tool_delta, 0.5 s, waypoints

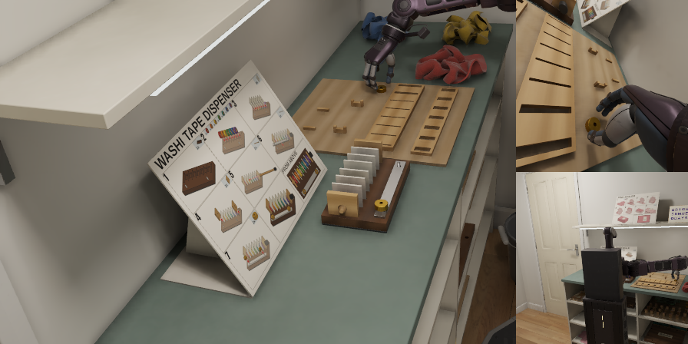R 227 750 1573, 0 100 0, -89 0 -46, 34, tips 12 16 104, 20 62 106, 6 63 105, -8 33 55, -18 33 50. Base. Camera 785, -7 53 85, 99 14 0

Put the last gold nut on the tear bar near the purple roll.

R498499512501500500501t500500501i500500500m500500500r500500500l500500500 B500500500
